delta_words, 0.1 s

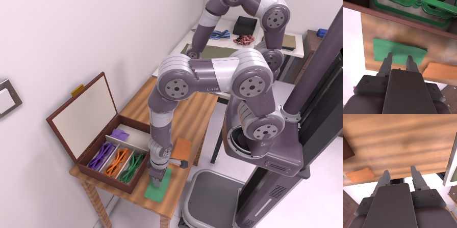R 118 658 822, -1 100 0, 37 0 93, 59. L -8 778 413, 0 100 0, 32 0 95, 41. Base. Camera 813, 4 70 71, 100 -5 0

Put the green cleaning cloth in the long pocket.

R right 0 L left 1 down 10 ccw 1 B500500500
